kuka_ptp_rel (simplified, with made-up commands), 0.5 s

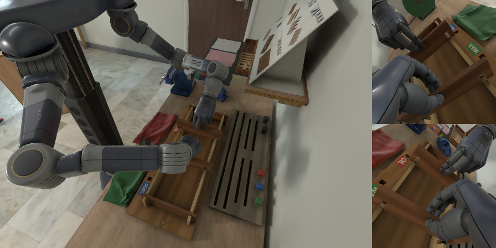R joints 48 73 -87 71 114 -73 -74, 514 -167 139, 0 10 -100, 0 100 10, 3, tips 15 38 124, 24 55 125, 7 56 125, -10 43 56, -22 42 51. L joints 18 55 -55 70 79 -81 -57, 514 0 137, -1 -8 -100, 5 100 -8, 3, tips 17 -38 125, 24 -56 125, 9 -56 124, -10 -43 56, -22 -42 51. Torso joints 692. Base. Camera 642 -518 720, -23 64 -74, 94 35 1

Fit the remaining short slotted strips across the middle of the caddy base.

R: PTP_REL {A1 -0.12, A2 -0.57, A3 -1.35, A4 -0.71, A5 0.29, A6 1.13, A7 -1.23}
R: GRIP(0.0)
R: SET_index({index_x 0.6, index_y 1.7, index_z 1.7})
L: PTP_REL {A1 -0.07, A2 -1.04, A3 -0.28, A4 -0.83, A5 -0.52, A6 0.88, A7 -1.25}
L: GRIP(0.0)
